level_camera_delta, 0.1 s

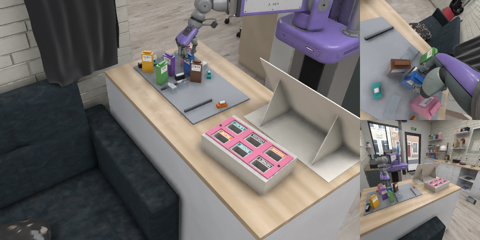R 46 883 1451, 11 99 9, -78 14 -61, 21, tips 15 27 122, 24 63 123, 7 63 123, -8 28 69, -17 30 59. Base. Camera 1869, 1 65 76, 100 -1 0

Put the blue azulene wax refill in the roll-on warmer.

R500474500500500500485t502516495i499492498m499491496r500500496l500501500 B500500500
